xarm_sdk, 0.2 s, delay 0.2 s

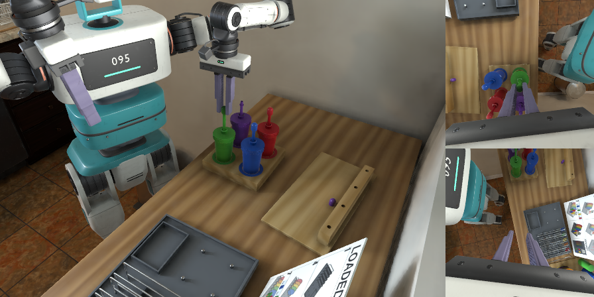R 359 -156 1228, 0 18 -98, 100 -1 0, 36. L 292 226 1067, 0 -1 -100, -90 -44 0, 17. Base. Camera 956 -281 1578, -63 47 -62, 60 80 1
right.set_servo_cartesian([359.4, -155.9, 1228.5, 179.9, -10.3, 89.5])
right.set_gripper_position(240)
left.set_servo_cartesian([292.2, 225.7, 1066.5, -179.9, -0.4, -63.6])
left.set_gripper_position(112)
base.move(0.0, 0.0, 0.0)

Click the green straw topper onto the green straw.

right.set_servo_cartesian([359.5, -155.9, 1228.3, 179.9, -10.3, 89.5])
left.set_servo_cartesian([292.5, 225.6, 1051.9, -179.9, -0.4, -63.6])
left.set_gripper_position(0)
